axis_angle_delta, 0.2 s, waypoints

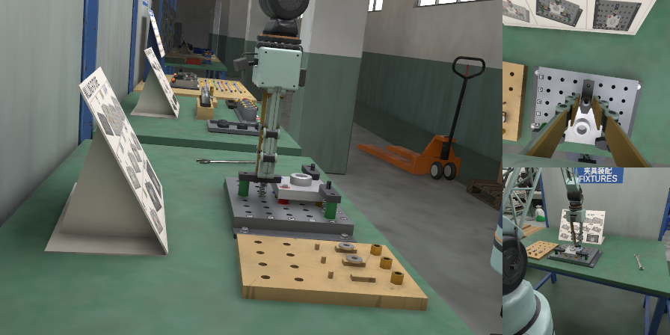R 770 110 93, 0 0 -100, 0 -100 0, 33. Camera 944 1317 351, -12 -97 -22, -99 10 10

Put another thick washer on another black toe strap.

position: 0.0 0.1 1.2; rotation: 0.24 0.08 -0.97 0.4
